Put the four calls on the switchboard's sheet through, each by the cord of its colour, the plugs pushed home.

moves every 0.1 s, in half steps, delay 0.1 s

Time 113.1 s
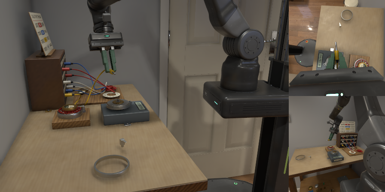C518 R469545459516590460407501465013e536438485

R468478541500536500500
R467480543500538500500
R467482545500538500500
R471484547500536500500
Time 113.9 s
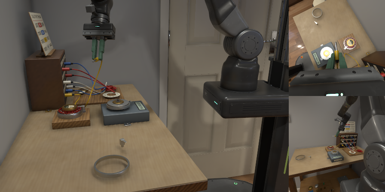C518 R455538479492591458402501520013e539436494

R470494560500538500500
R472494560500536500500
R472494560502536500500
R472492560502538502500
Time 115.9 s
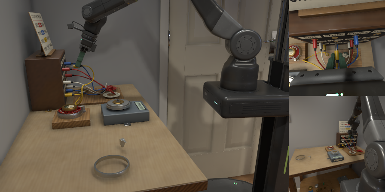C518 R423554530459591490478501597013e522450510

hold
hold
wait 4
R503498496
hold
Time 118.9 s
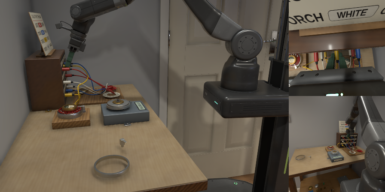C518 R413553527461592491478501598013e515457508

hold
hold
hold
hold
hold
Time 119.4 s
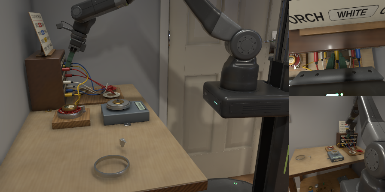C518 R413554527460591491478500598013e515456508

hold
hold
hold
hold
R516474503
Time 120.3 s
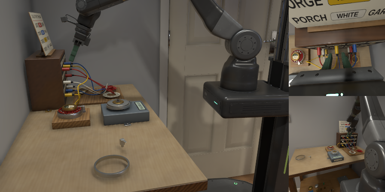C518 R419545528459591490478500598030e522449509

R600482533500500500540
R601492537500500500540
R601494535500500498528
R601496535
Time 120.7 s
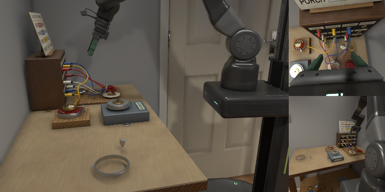C518 R443540536458590490478500598110e541435512

R601496535
R599496535
R595496534
R580498529
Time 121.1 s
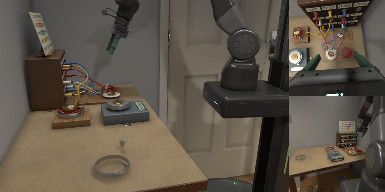C518 R461540543459591490478500598110e551430513

R561498522
R535498511
hold
hold
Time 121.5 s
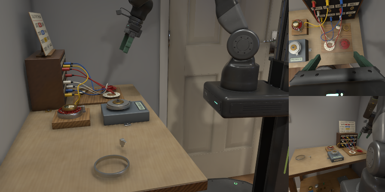C518 R475539548459591490478500598110e559426514

hold
hold
hold
hold
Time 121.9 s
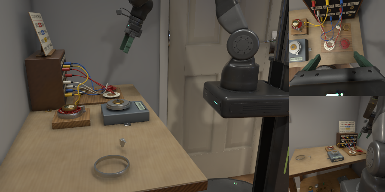C518 R475539548459591490478500598110e559427514

hold
hold
hold
hold
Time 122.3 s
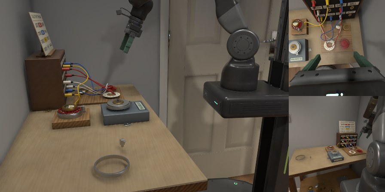C518 R475539548459591490478500598110e559427514

hold
hold
hold
hold
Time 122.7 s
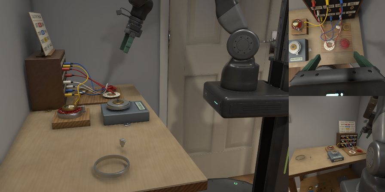C518 R475539548459591490478500598110e559427514

done
